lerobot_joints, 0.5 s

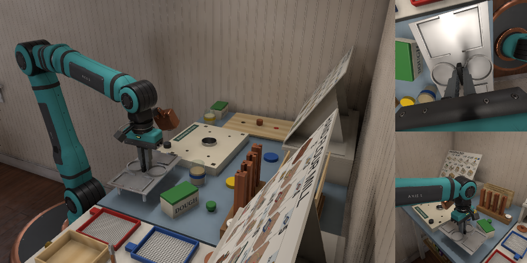R joints 32 -18 117 0 80 -103, 410 -216 90, 0 0 -100, -95 31 0, 10. Base. Camera 674 -1053 616, -10 89 -44, 99 11 -2
{"j1.pos": 31.6, "j2.pos": -17.9, "j3.pos": 117.4, "j4.pos": -0.1, "j5.pos": 80.2, "j6.pos": -103.4, "grip.pos": 9, "forward.pos": 0.0, "left.pos": 0.0, "turn_left.pos": 0.0}

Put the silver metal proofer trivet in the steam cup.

{"j1.pos": 30.5, "j2.pos": -18.0, "j3.pos": 114.6, "j4.pos": -0.1, "j5.pos": 83.1, "j6.pos": -102.2, "grip.pos": 0, "forward.pos": 0.0, "left.pos": 0.0, "turn_left.pos": 0.0}
